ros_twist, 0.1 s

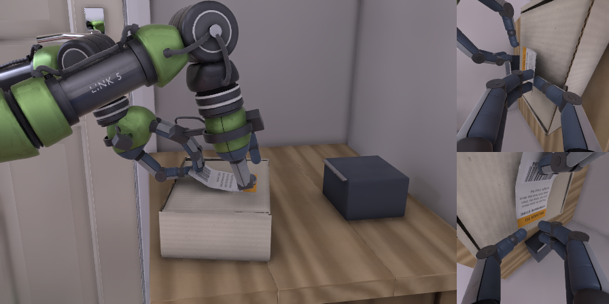R 596 -61 116, 41 53 -74, 12 77 62, 18, tips 0 -18 145, 12 17 146, -12 17 147. L 520 2 102, 83 -26 -50, -47 15 -87, 0, tips 0 7 144, 12 -6 146, -12 -6 146. Base. Camera 404 -716 377, 22 92 -33, 97 -24 0

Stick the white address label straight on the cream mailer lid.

right_twist: {linear: {x: 0.009, y: 0.078, z: -0.036}, angular: {x: 0.00, y: 0.00, z: 0.00}}
right_gripper: {position: 0.018}
right_thumb: {thumb_x: 0.000, thumb_y: 0.000, thumb_z: 0.000}
right_index: {index_x: 0.000, index_y: 0.000, index_z: 0.000}
right_middle: {middle_x: 0.000, middle_y: 0.000, middle_z: 0.000}
left_twist: {linear: {x: 0.000, y: 0.000, z: 0.000}, angular: {x: 0.00, y: 0.00, z: 0.00}}
left_gripper: {position: 0.000}
left_thumb: {thumb_x: 0.000, thumb_y: 0.000, thumb_z: 0.000}
left_index: {index_x: 0.000, index_y: 0.000, index_z: 0.000}
left_middle: {middle_x: 0.000, middle_y: 0.000, middle_z: 0.000}
cmd_vel: {linear: {x: 0.000, y: 0.000}, angular: {z: 0.00}}
